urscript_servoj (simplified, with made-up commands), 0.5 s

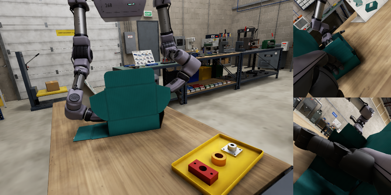R joints 9 2 49 71 -77 -124, 330 -78 -3, 6 47 -88, -4 88 47, 59, tips 123 11 37, 24 85 126, 5 85 124, -14 85 122, -36 86 110. L joints -15 9 103 47 -84 -85, 287 210 87, 0 -2 -100, -11 99 -2, 90, tips 15 12 123, 25 -95 126, 5 -93 125, -15 -94 122, -38 -96 106. Torso joints 672. Base. Camera 1075 19 378, -95 8 -30, 11 99 -7
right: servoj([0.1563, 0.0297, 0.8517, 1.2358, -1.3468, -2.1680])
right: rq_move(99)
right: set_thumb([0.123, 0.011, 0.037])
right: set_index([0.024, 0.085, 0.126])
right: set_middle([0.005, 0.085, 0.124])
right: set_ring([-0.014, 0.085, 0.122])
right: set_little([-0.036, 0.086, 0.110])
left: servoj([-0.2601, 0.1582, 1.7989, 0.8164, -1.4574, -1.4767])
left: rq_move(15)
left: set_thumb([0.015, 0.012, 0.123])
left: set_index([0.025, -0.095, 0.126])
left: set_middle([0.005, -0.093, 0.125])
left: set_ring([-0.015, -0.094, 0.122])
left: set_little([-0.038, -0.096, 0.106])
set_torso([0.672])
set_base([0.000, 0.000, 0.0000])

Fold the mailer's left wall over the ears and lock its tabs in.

right: servoj([0.1548, 0.0268, 0.8277, 1.2328, -1.3285, -2.1878])
right: rq_move(139)
right: set_thumb([0.124, 0.012, 0.038])
right: set_index([0.024, 0.081, 0.126])
right: set_middle([0.005, 0.081, 0.125])
right: set_ring([-0.014, 0.086, 0.121])
left: servoj([-0.2621, 0.1332, 1.8131, 0.8355, -1.4654, -1.4759])
left: rq_move(103)
left: set_thumb([0.015, -0.009, 0.125])
left: set_index([0.024, -0.081, 0.126])
left: set_middle([0.005, -0.079, 0.125])
left: set_ring([-0.014, -0.079, 0.122])
left: set_little([-0.035, -0.082, 0.109])
set_torso([0.671])
set_base([0.000, 0.000, -0.0001])
